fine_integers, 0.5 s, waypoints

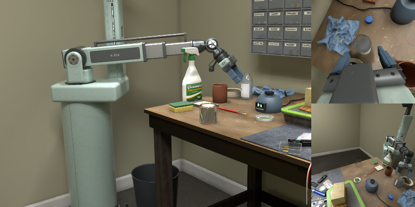R 17 825 98, 17 63 -76, 97 -26 0, 86. Camera 1908 751 421, -96 -18 -23, -18 98 -4
1686,82473,9802,-20661,-15860,-7644,8560

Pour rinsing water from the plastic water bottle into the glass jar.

1912,83040,8272,-20131,-15446,-8309,8560
